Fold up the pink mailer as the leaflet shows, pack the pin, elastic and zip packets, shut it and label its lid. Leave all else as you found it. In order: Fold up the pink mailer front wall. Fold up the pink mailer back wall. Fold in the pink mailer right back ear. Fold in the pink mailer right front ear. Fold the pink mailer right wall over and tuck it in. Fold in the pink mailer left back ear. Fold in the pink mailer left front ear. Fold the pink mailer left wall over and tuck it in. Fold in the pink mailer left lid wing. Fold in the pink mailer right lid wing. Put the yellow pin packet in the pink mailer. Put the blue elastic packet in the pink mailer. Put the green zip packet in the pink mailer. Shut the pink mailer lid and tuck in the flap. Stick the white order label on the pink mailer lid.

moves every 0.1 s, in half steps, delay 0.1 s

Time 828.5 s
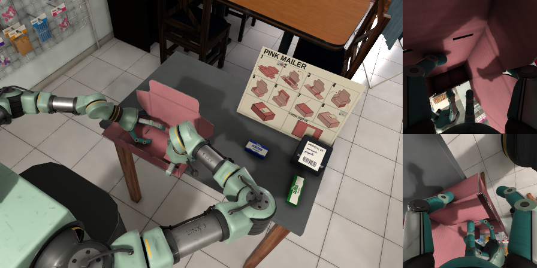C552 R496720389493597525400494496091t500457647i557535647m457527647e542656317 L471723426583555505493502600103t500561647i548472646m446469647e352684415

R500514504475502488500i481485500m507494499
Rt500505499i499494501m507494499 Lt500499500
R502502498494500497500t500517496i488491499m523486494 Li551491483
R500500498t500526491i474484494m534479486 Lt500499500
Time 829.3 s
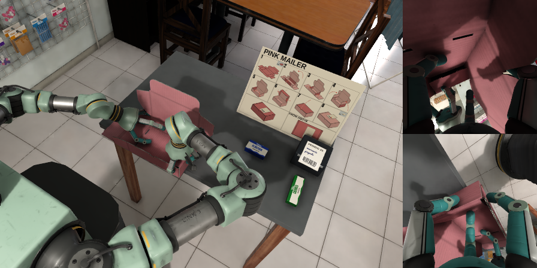C552 R497722388500599510400500498042t500470645i535523647m488508639e537653326 L471723425583556504494502600103t500562647i548472646m446469647e352683416

Rt500510498i503495499 Lt500499500
R494504501492496501500t500509498i504496500m493502503 Lt500500501
R494512495482490500500t500508498i501499500m499500500
R495520488478478500500t500507498i500501500m502499499 Lt500499500
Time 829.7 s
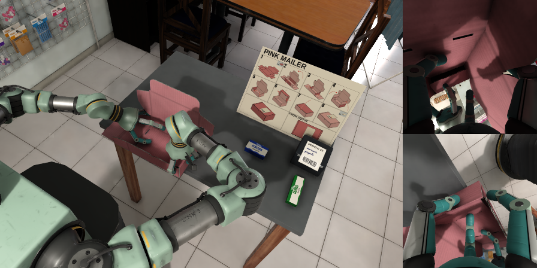C552 R497722389500600509400500497052t500470646i540520646m476514645e537653327 L471723425583556505493502600104t500563647i548472646m446469647e352683416

R497530484484466499500i500503500
R500534482492456501500m504499499
R504536480496452500500i499501500m505499499
R508532481498452500500t500506499i498499500m506498499 L490542499504498504500i551491482
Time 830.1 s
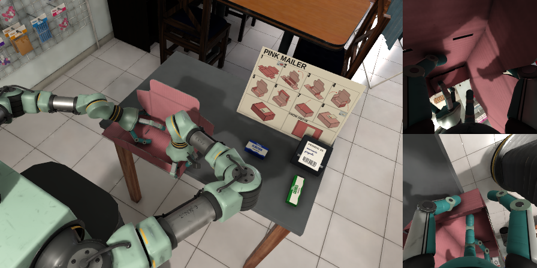C552 R497726386500600501402500479051t500473646i540522646m476514645e536653329 L471723425583556504493502600104t500563647i548472646m446469647e352683416

R511526487498454500500m506498498
R513520493500460500500t500506499i496498499m508497498
R514514499500466500500t500504500i498500500m504499500
R512510501500476500500t500501501i501501500m502501501
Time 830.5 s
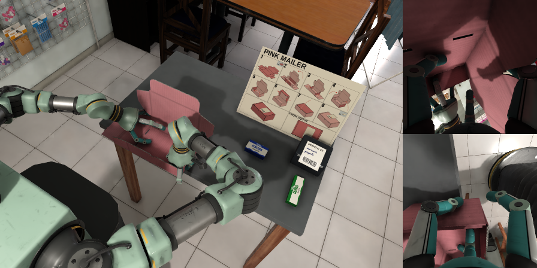C552 R499730384500600501411500455044t500478645i537521646m478513644e537653328 L471723426583556505493502600104t500563647i548472646m446469647e353683416

Rt500499501i504502500m502501501
R508508499t500497501i504502500m502500501
Ri504502500m502499501
Rt500499501m501498501
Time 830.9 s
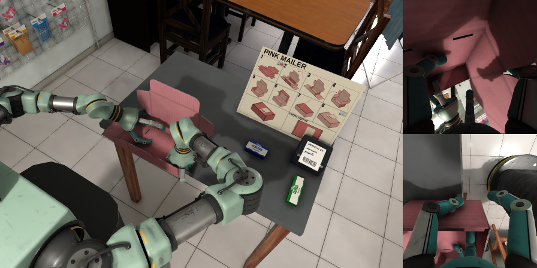C552 R500731385500600501415500448049t500478646i540523646m475516646e537653327 L471723425583556505493502600104t500563647i548472646m446469647e353683416

hold
Rt500503499i498499500m506495499
Rt500512495i485491498m518489493
R506502499t500521489i471484492m529482484
R508502497t500524487i467481487m535479478
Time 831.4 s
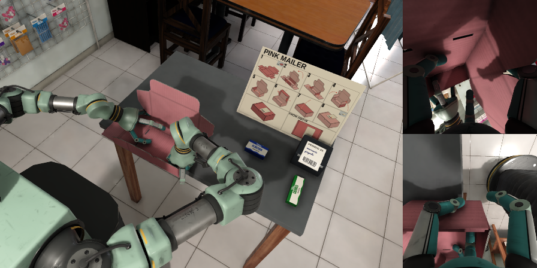C552 R500731385500600501415500447041t500481645i533519645m476515646e537653327 L471723426583556505493502600104t500563647i548472646m446469647e353683416

R508500497i478487490
Rt500524487i488493494m535477477
Rt500522488i492497497m531479479 Lt500498500
Rt500519490i495498499m526481482
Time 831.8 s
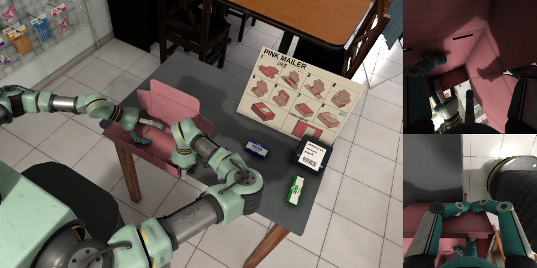C552 R501732384500600500415500448006t500492641i508504636m488510642e537653327 L471723425583556504493502600104t500563647i548472646m446469647e353683416

hold
Rm527481479
Rt500519488
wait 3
Lt500499501
hold
hold
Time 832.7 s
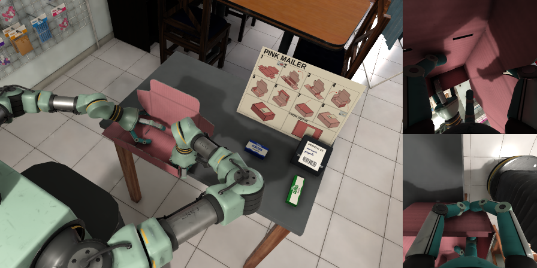C552 R501731385500600501415501448005t500493643i508504637m489511644e537653327 L471723426583556505493502600104t500563647i548472646m446469647e353683416

hold
Rt500518487m526481479
R496498498t500509493i500501501m518486487
Rt500494500i507505506m503495498 Lt500498500
R496496500t500484504i512508509m492501503
R498484500t500484504i512509509m490502503
R500466504t500486504i508505505m490503503
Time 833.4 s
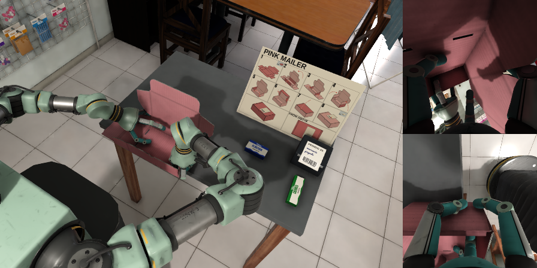C552 R501731384500600500415500448020t500483645i516509644m485510645e537653327 L471723425583556505493502600104t500563647i548472646m446469647e353683416

R500436502t500495501i503502501m495502501
R498416502t500500499m499501500 Lt500499500
R498414502t500502499
R498430502m501500500
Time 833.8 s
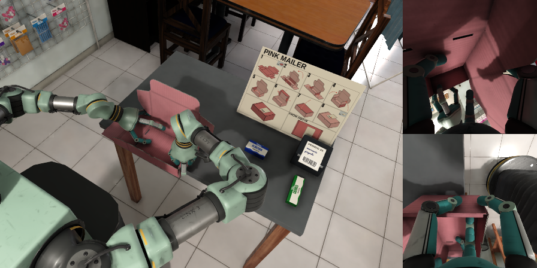C552 R501719385500600501415501448033t500475646i521512647m478513647e538646327 L471723425583556505493502600104t500563647i548472646m446469647e353683416

R500456500
R500478500 Lt500498499
hold
Li551492483
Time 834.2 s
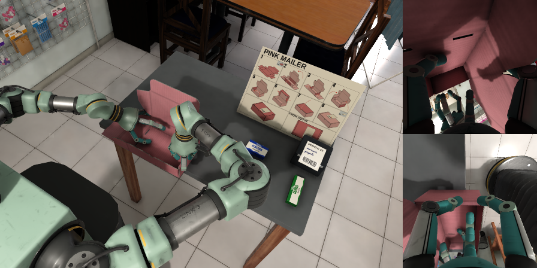C552 R501713385500600501415500448033t500476646i521512647m479512647e538642326 L471723425583556505493502600104t500562646i548472646m446469647e353683416

Lt500499500
hold
R501496506503500506500t500508500i493496500m508495500 Lt500499501
R505492516507500515500t500512500i490494500m511494500
R510486525512500527500t500511500i489494500m510494500
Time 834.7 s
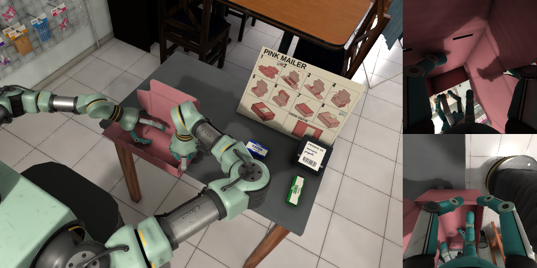C552 R501713385499600501415499448025t500480647i518511647m482510647e538642326 L471723425583556504493502600104t500562646i548472646m446469647e353683416

R517482533517500535500t500507497i491494495m509494495
R519482538519500537500t500502500i497498499m503498499
R522486544519502535500t500506497i492495495m509495495
R522500546517502529500t500513494i484491491m516491490
